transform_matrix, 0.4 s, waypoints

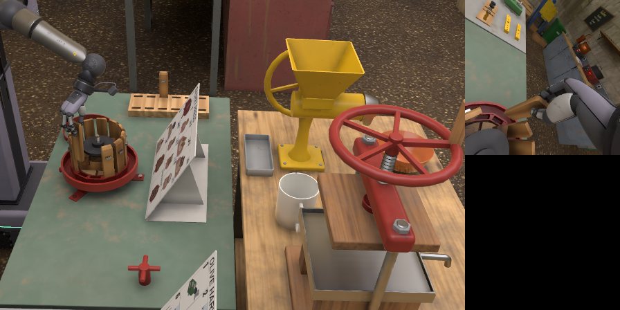R 382 -614 250, -3 -4 -100, -62 -78 5, 9, tips 13 27 104, 20 47 106, 5 50 104, -8 36 48. Base. Camera 756 -2003 1225, 6 79 -60, 100 -3 6
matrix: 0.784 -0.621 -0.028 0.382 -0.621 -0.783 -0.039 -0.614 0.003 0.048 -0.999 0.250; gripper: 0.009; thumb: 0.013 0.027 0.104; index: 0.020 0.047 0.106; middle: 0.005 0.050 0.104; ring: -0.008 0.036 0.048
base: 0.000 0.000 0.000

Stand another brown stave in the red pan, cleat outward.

matrix: 0.783 -0.621 -0.009 0.384 -0.621 -0.783 -0.032 -0.611 0.013 0.031 -0.999 0.210; gripper: 0.000; thumb: 0.014 0.033 0.102; index: 0.019 0.043 0.103; middle: 0.005 0.048 0.103; ring: -0.008 0.035 0.048
